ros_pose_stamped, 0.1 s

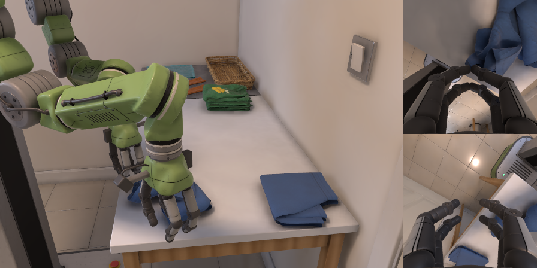R 379 -401 907, 0 0 -100, -54 84 0, 36, tips 19 -26 147, 18 26 147, -18 26 146, -18 -26 147. L 279 -118 846, 0 -1 -100, 51 -86 0, 0, tips 19 8 144, 18 -6 142, -18 -5 142, -18 5 142. Base. Camera 383 -891 1336, 10 89 -45, 99 -12 -1
right_pose: {position: {x: 0.3789, y: -0.4009, z: 0.9072}, orientation: {x: 0.279, y: -0.960, z: 0.002, w: 0.001}}
right_gripper: {position: 0.0360}
right_thumb: {thumb_x: 0.0185, thumb_y: -0.0261, thumb_z: 0.1468}
right_index: {index_x: 0.0184, index_y: 0.0259, index_z: 0.1469}
right_middle: {middle_x: -0.0184, middle_y: 0.0260, middle_z: 0.1465}
right_ring: {ring_x: -0.0184, ring_y: -0.0260, ring_z: 0.1466}
left_pose: {position: {x: 0.2786, y: -0.1178, z: 0.8460}, orientation: {x: 0.964, y: 0.266, z: -0.003, w: 0.003}}
left_gripper: {position: 0.0000}
left_thumb: {thumb_x: 0.0188, thumb_y: 0.0083, thumb_z: 0.1438}
left_index: {index_x: 0.0184, index_y: -0.0057, index_z: 0.1424}
left_middle: {middle_x: -0.0184, middle_y: -0.0048, middle_z: 0.1422}
left_ring: {ring_x: -0.0184, ring_y: 0.0047, ring_z: 0.1424}
base: {forward: 0.0000, left: 0.0000, turn_left: 0.000}

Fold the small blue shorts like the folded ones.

right_pose: {position: {x: 0.3794, y: -0.3734, z: 0.9003}, orientation: {x: 0.278, y: -0.960, z: 0.000, w: 0.002}}
right_gripper: {position: 0.0361}
right_thumb: {thumb_x: 0.0185, thumb_y: -0.0265, thumb_z: 0.1465}
right_index: {index_x: 0.0184, index_y: 0.0258, index_z: 0.1469}
right_middle: {middle_x: -0.0184, middle_y: 0.0268, middle_z: 0.1464}
right_ring: {ring_x: -0.0184, ring_y: -0.0268, ring_z: 0.1465}
left_pose: {position: {x: 0.2805, y: -0.1008, z: 0.8445}, orientation: {x: 0.964, y: 0.266, z: -0.002, w: 0.001}}
left_thumb: {thumb_x: 0.0188, thumb_y: -0.0145, thumb_z: 0.1302}
left_index: {index_x: 0.0184, index_y: 0.0250, index_z: 0.1222}
left_middle: {middle_x: -0.0184, middle_y: 0.0251, middle_z: 0.1221}
left_ring: {ring_x: -0.0184, ring_y: -0.0253, ring_z: 0.1222}
base: {forward: 0.0001, left: 0.0001, turn_left: 0.000}
